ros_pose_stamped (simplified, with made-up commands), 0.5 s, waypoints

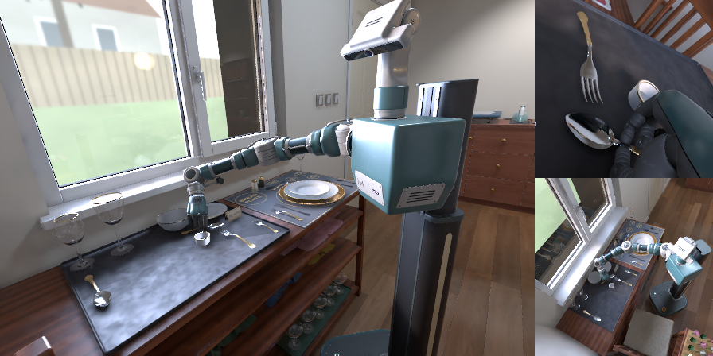R 591 -312 765, 0 7 -100, -12 99 7, 0, tips 18 36 105, 19 53 107, 6 44 71, -10 40 63, -21 39 57. Base. Camera 434 586 1245, -11 -95 -31, -99 13 -7
pose: {position: {x: 0.5908, y: -0.3122, z: 0.7651}, orientation: {x: 0.062, y: -0.997, z: -0.035, w: 0.000}}
gripper: {position: 0.0000}
thumb: {thumb_x: 0.0181, thumb_y: 0.0361, thumb_z: 0.1049}
index: {index_x: 0.0194, index_y: 0.0531, index_z: 0.1067}
middle: {middle_x: 0.0062, middle_y: 0.0438, middle_z: 0.0712}
ring: {ring_x: -0.0100, ring_y: 0.0400, ring_z: 0.0633}
little: {little_x: -0.0207, little_y: 0.0388, little_z: 0.0570}
base: {forward: 0.0000, left: 0.0000, turn_left: 0.000}

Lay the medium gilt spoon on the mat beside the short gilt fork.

pose: {position: {x: 0.5905, y: -0.3126, z: 0.8194}, orientation: {x: 0.062, y: -0.997, z: -0.035, w: 0.000}}
thumb: {thumb_x: 0.0182, thumb_y: 0.0412, thumb_z: 0.1041}
index: {index_x: 0.0194, index_y: 0.0479, index_z: 0.1053}
middle: {middle_x: 0.0062, middle_y: 0.0439, middle_z: 0.0662}
ring: {ring_x: -0.0099, ring_y: 0.0400, ring_z: 0.0585}
little: {little_x: -0.0207, little_y: 0.0395, little_z: 0.0533}
base: {forward: -0.0001, left: 0.0001, turn_left: 0.000}
